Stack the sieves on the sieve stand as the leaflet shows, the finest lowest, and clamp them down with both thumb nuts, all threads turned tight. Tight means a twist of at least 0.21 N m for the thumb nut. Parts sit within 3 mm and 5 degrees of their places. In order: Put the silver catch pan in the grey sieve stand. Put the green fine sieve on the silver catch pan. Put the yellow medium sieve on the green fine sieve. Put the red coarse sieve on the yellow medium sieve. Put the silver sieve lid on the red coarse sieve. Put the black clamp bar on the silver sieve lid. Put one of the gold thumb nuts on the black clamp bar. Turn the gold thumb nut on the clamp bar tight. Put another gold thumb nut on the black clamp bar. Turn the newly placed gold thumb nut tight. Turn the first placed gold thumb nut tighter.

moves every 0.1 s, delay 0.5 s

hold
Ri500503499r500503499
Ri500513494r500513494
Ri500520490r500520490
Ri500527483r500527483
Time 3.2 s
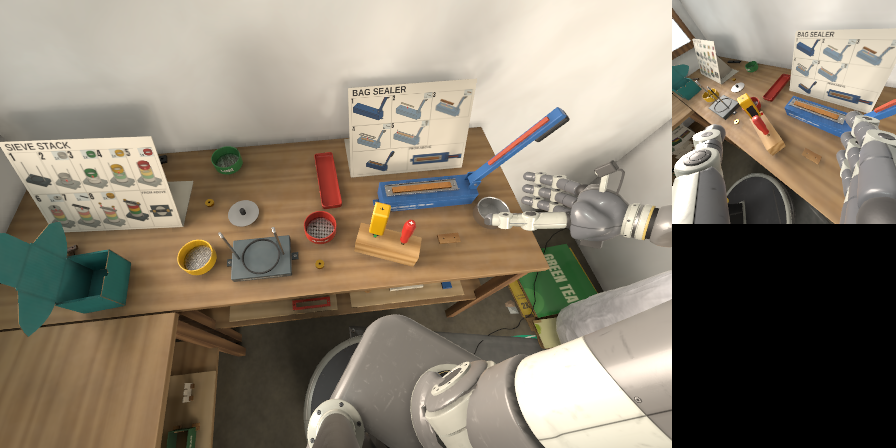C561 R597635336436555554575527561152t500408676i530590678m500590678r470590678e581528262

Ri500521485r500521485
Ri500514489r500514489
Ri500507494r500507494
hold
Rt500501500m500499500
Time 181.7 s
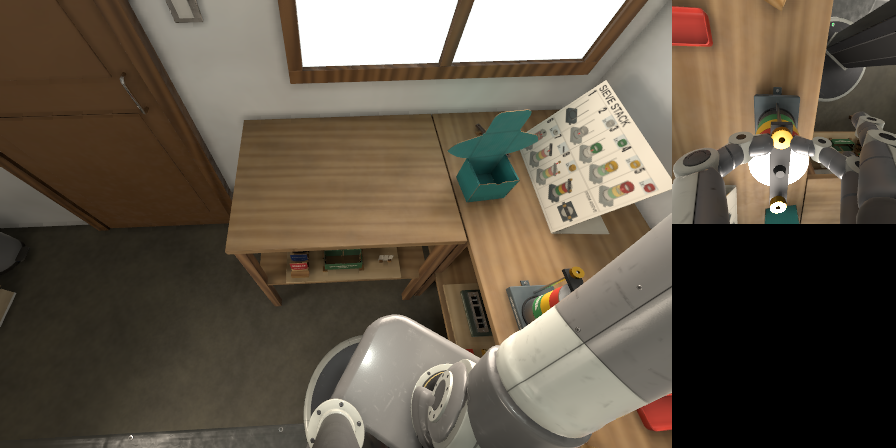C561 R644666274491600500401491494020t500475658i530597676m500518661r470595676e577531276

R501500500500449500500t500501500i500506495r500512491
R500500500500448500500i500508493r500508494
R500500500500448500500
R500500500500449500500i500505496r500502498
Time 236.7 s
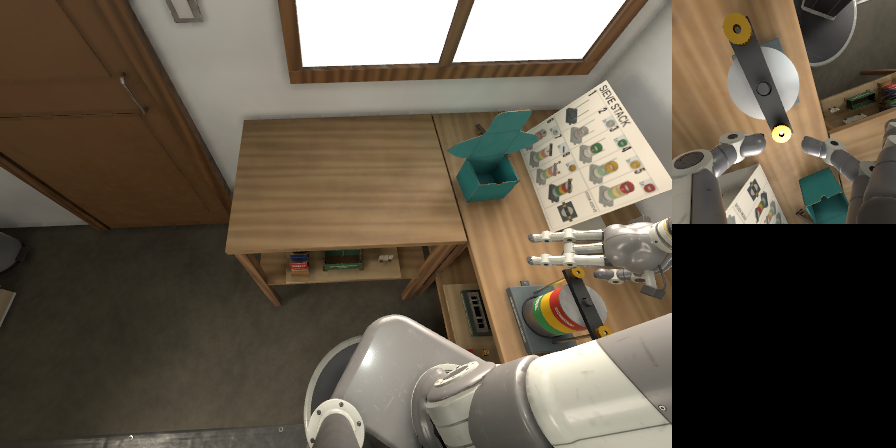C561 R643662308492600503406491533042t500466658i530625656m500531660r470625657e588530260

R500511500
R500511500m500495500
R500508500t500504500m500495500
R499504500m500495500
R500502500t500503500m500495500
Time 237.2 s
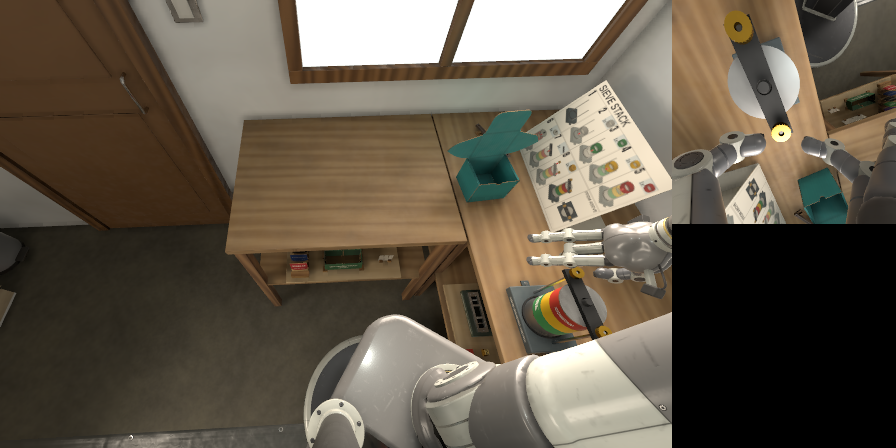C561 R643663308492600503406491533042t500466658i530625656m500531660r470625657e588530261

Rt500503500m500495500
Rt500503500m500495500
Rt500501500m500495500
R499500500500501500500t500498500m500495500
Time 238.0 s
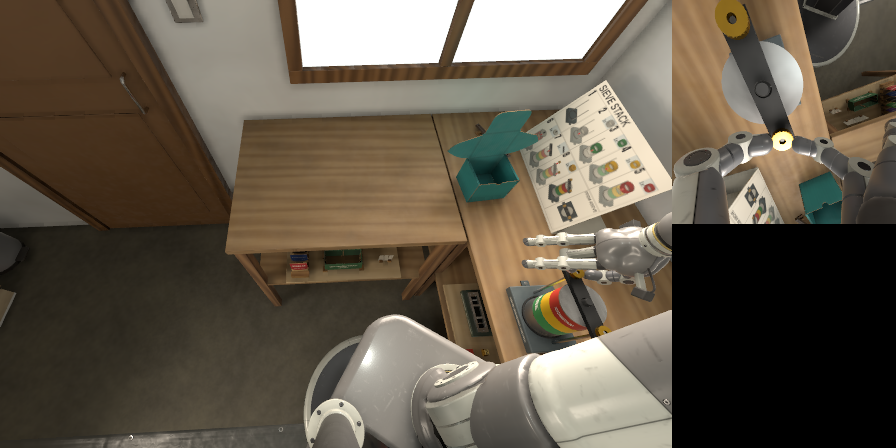C561 R643667308492600503406491533021t500475658i530625656m500519660r470625657e591532262

R501500500500544500500t500518491i500492506m500473483r500492506
R501500500500544500500i500492506r500492506
R501500500500544500500t500517491i500492506r500492505
R501501500500544500500i500492505r500492505
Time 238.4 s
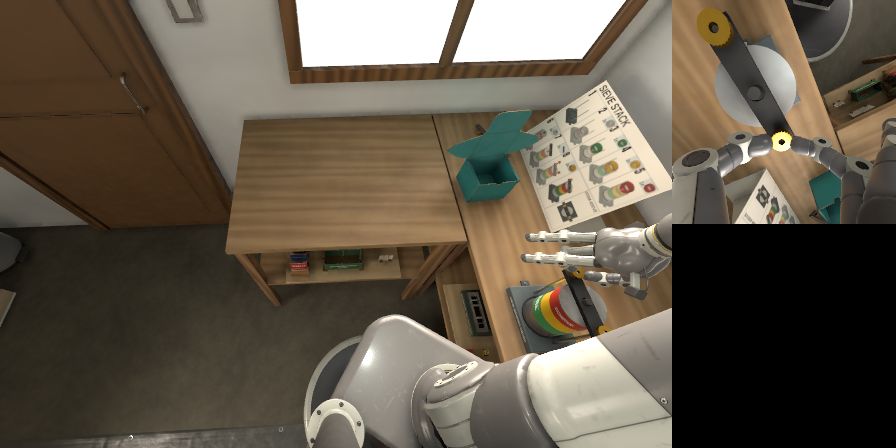C561 R642667308492600504413491549020t500475658i530622659m500518660r470621660e590532262

R501501500500544500500i500492505r500492505
R501501499500544500500i500493504r500492505
R501501499500544500500i500493504r500492504
R501501499500541500500i500494503r500493503
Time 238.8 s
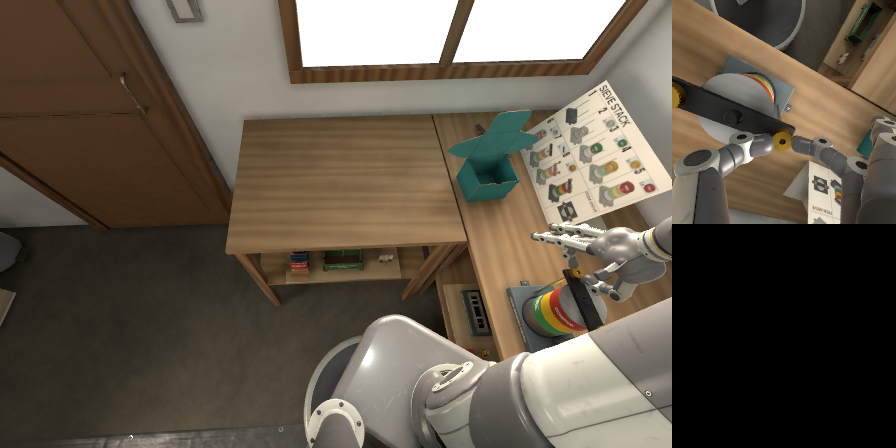C561 R643667309497600508463491593019t500476658i530613667m500519661r470612667e586530264

R501501499500525500500
Ri500496501r500496502
R501501498500501500500
Ri500497501m500472482
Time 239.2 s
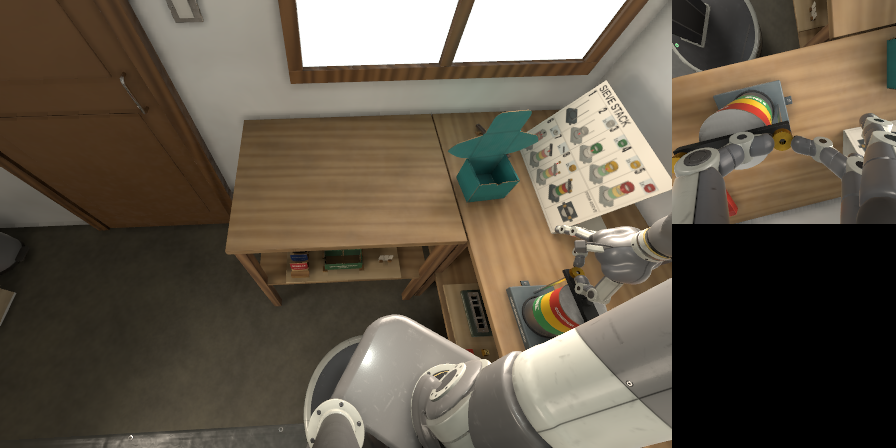C561 R643667309503600509530491595019t500476658i530604672m500519661r470602673e581529266

R501501498500502500500
R501501498500511501500
R501501498500522501500
R501501498500532500500
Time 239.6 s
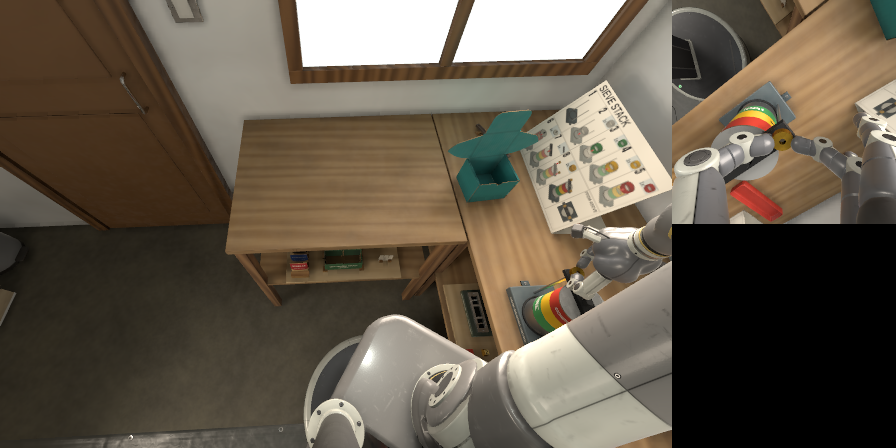C561 R643667309505600507558491581019t500476658i530597675m500519661r470596676e579529269

R501501498499539500500
R501501498499541500500
R500501497500540500500
R500501497500535500500
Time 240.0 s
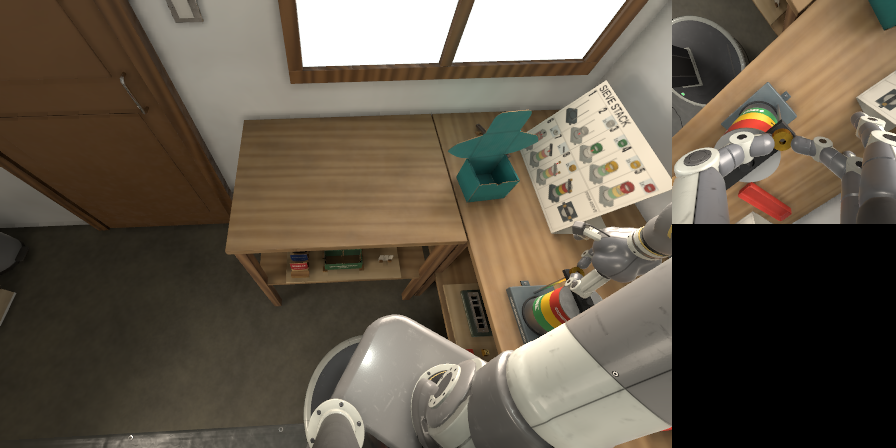C561 R643667309506600507567491573019t500476658i530595676m500519661r470594676e578529269

R500501497500528500500
R500501497500516500500
hold
hold
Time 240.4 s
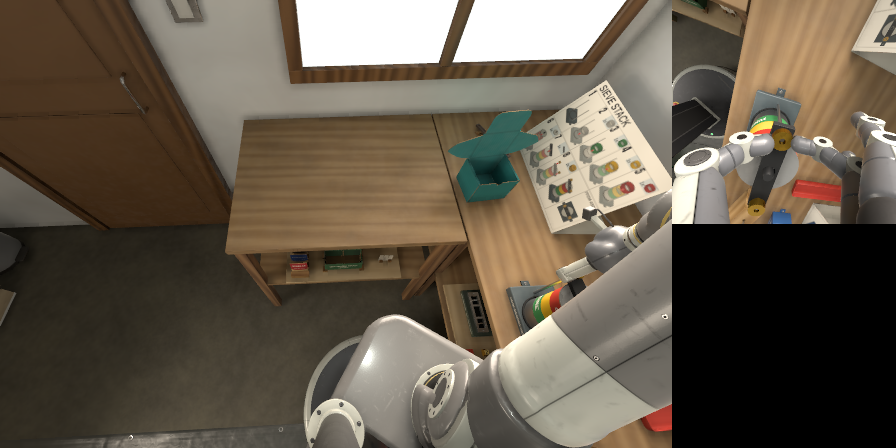C561 R644667309509600502597491524019t500476658i530595676m500519661r470594677e575530274

R499500497500512500500
R499500497500524500500
R499501497499533500500
R499501499499538500500
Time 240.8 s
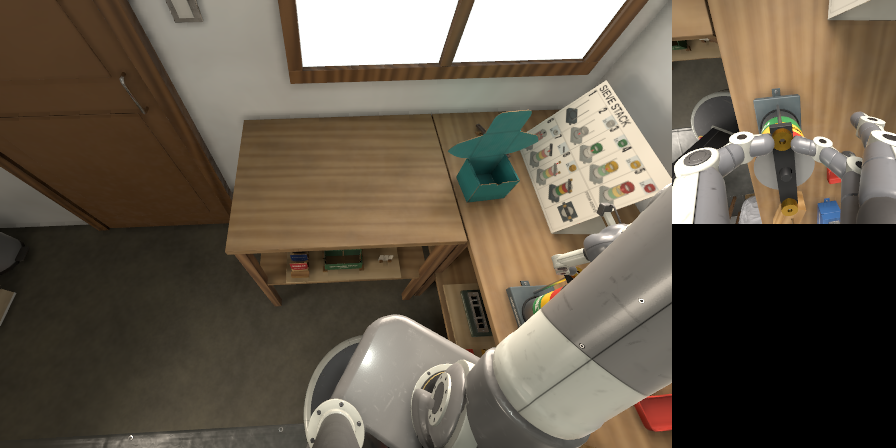C561 R644667309509600500599491491019t500476658i530595676m500519661r470594677e572531278

R500501500500540500500
R500501500500540500500e492510521
R501501500500536500500
R501501501500529500500
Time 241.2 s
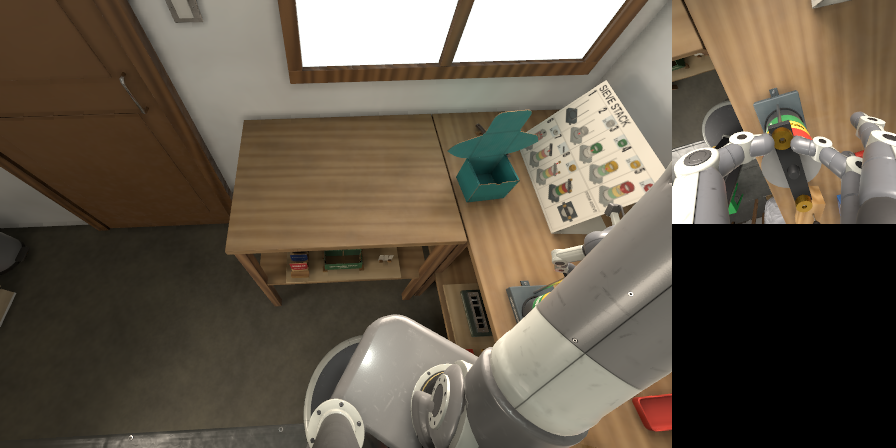C561 R644667308509600498594491467019t500476658i530595676m500518661r470594677e571531280

R500501500500517500500
hold
hold
R500501500499513500500
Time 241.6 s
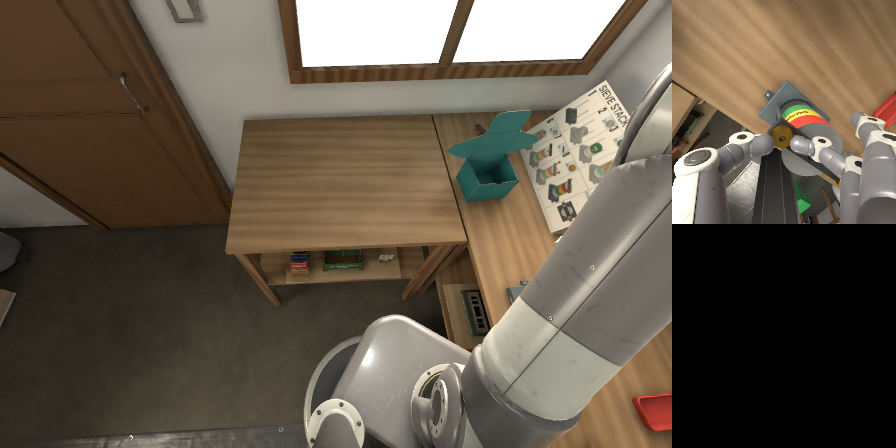C561 R643667308506600494565491424018t500476658i530595676m500518661r470594677e568535288

R500501500499526500500
R500501500500534500500t500516491m500472480
R500501500500539500500
R499501500500541500500
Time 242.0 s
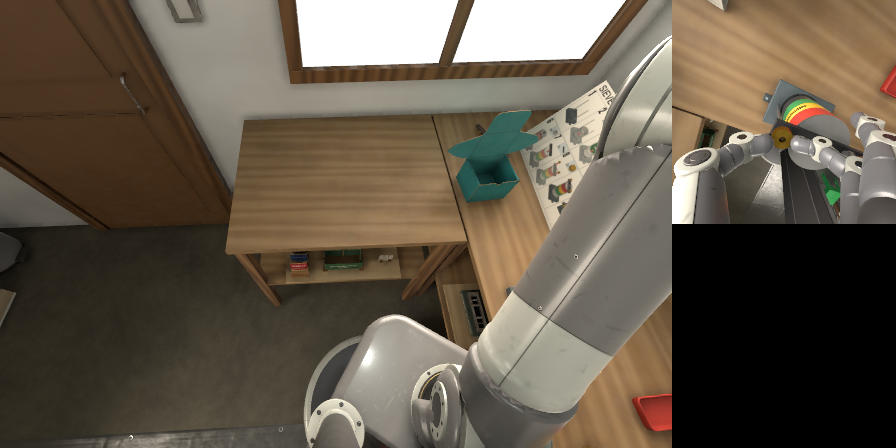C561 R643667308504600493542492410019t500476658i530595676m500518661r470594677e567537292

R500501500500541500500
R500501500500541500500
R500501500500539500500
R499501501499537501500
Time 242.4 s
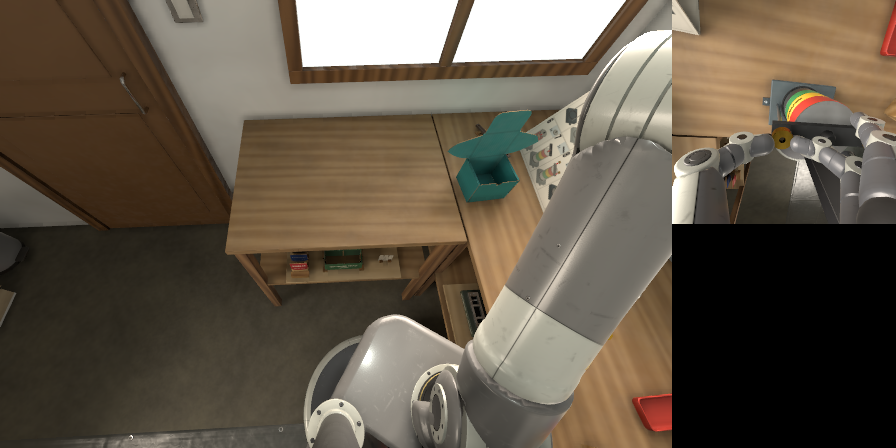C561 R643667308500600492504492400019t500476658i530595676m500518661r470594677e565539296

R499501501499534501500
R500501500500529500500
R500501500500524500500
R500501500500519500500
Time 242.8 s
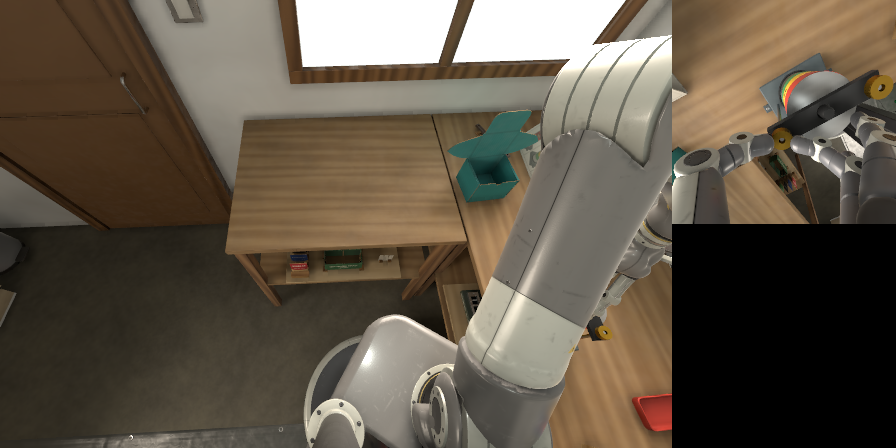C561 R643667308496600493451492413019t500476658i530595676m500518661r470594677e563545303

R500501500500513500500
R500501500500507500500
hold
hold
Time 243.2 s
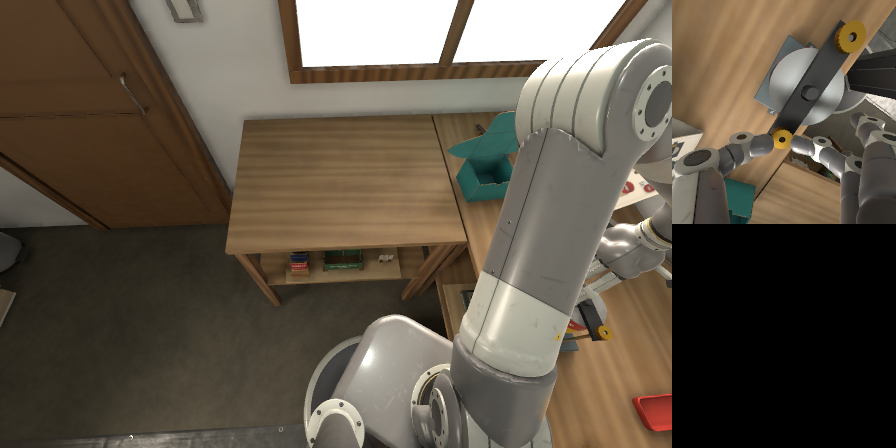C561 R643667308493600496413492451019t500475658i530595676m500518661r470594677e562550309

R500500500t500509496m500485491
Rt500501500m500499500
R500499500t500498500m500501500
Rt500497500m500503500
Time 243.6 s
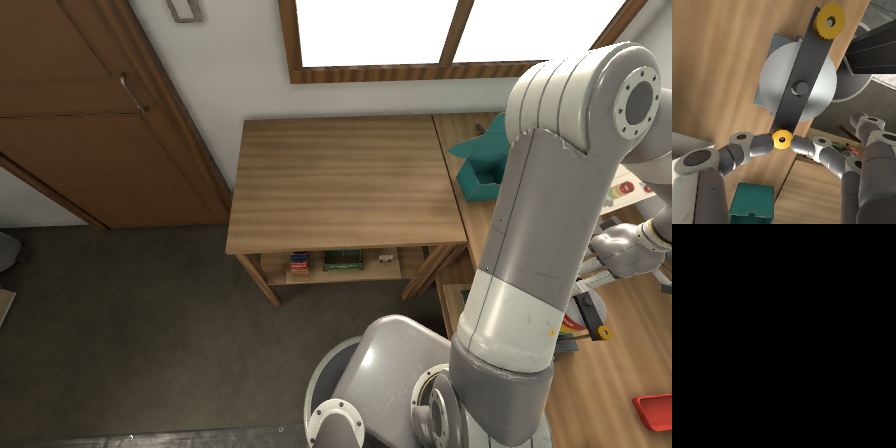C561 R643667308492600497406492466019t500475658i530595676m500518661r470594677e561552311

R500497500t500495500m500505500
R500494499t500491500i500512494m500512499r500513494
R500489499t500490501i500517491m500513499r500517491
R499485499t500494500i500517490r500517490
R494481497i500516489r500514490
R488478493t500499499i500513490r500513490
R480475487i500510492r500511491
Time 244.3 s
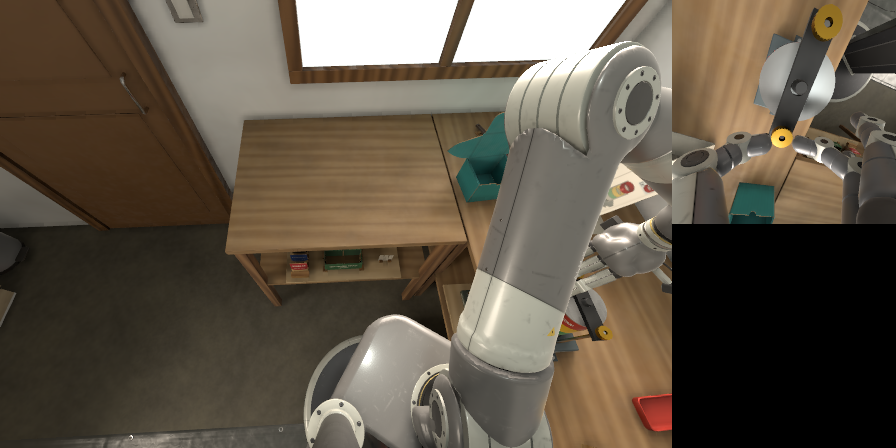C561 R643666308492600497406492466026t500472659i530595676m500522662r470595676e560552311

R475473484
R476476485
R480481487
R487487491
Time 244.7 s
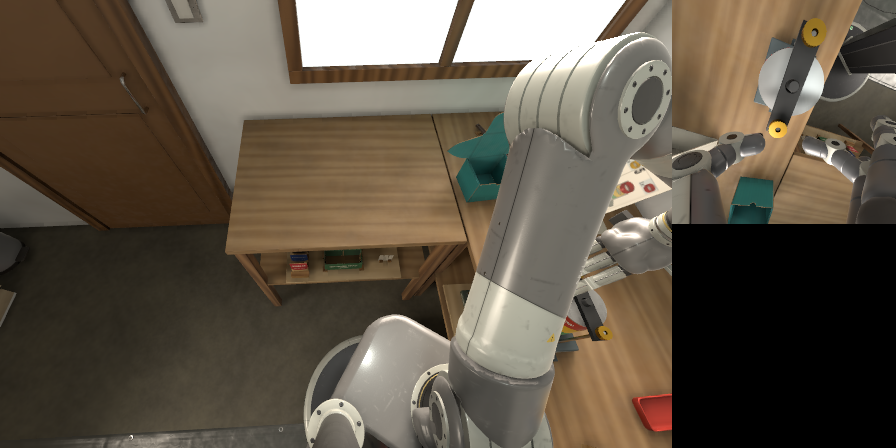C561 R641659307492600497406492466045t500465658i530617663m500533661r470615665e557549308

R492492495
Rm500499499
R499500500499500501500
hold
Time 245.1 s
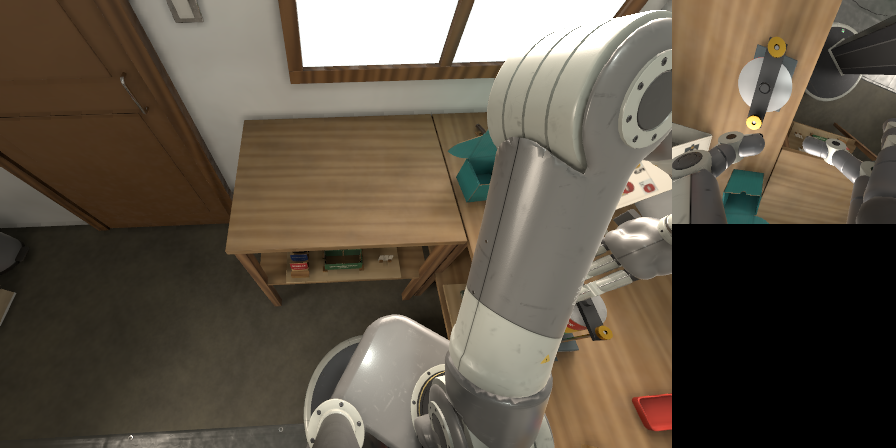C561 R632649301493600498406493466045t500464658i530624657m500533661r470624658e547540299

hold
hold
hold
hold
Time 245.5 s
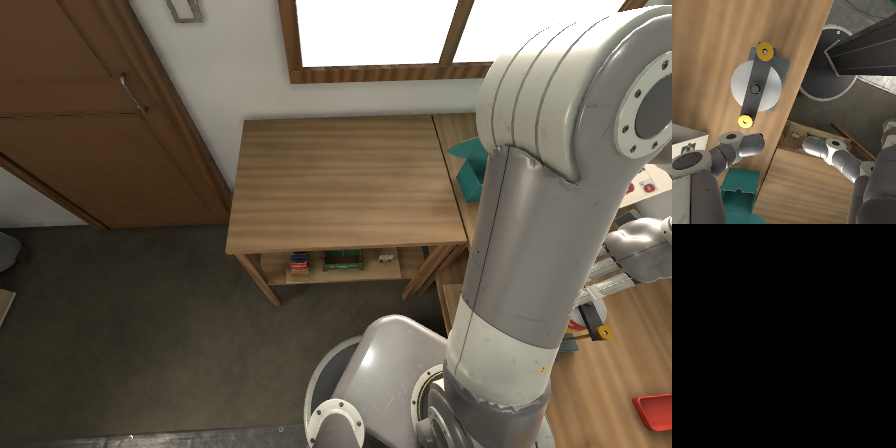C561 R628645299492600497406492466045t500464658i530624657m500533660r470624657e543537295

hold
hold
hold
hold
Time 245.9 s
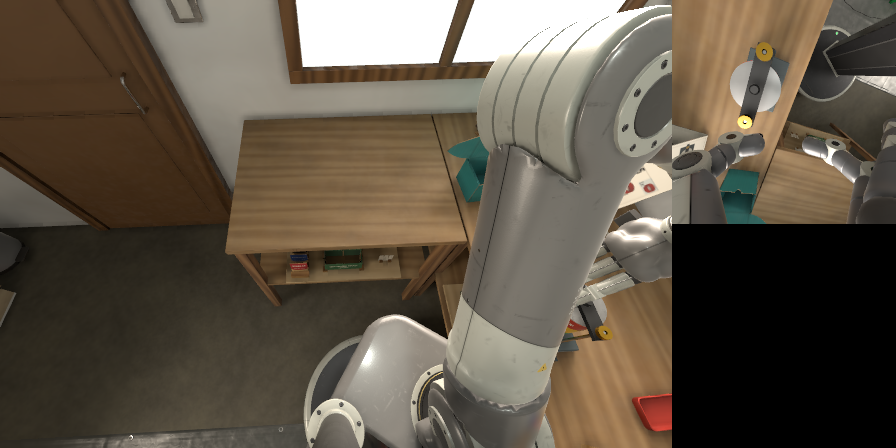C561 R628645299492600497406491466045t500464658i530624657m500533660r470624657e543537295

hold
hold
hold
hold
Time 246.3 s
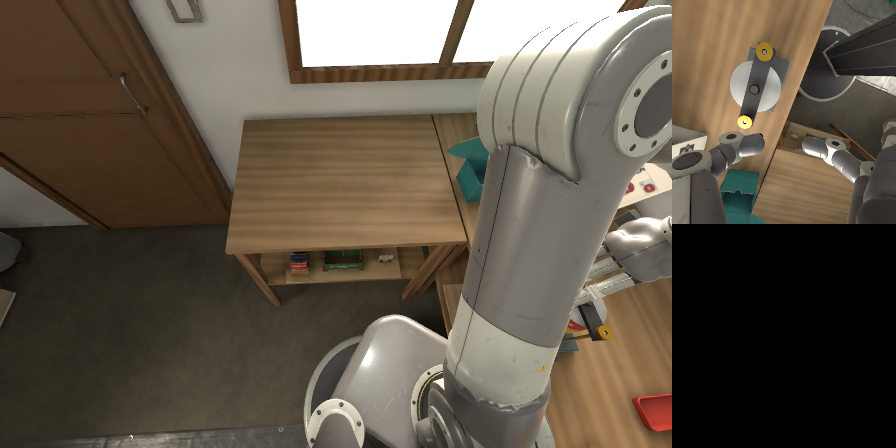C561 R628645299492600497406491466045t500464658i530624657m500533660r470624657e543537295

done
